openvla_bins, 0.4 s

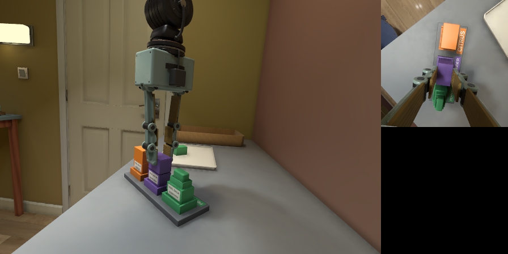R -77 67 461, -8 98 15, 74 -4 67, 34. Base. Camera 252, 8 -99 -15

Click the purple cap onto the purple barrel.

128 130 128 128 128 128 64 128 128 128
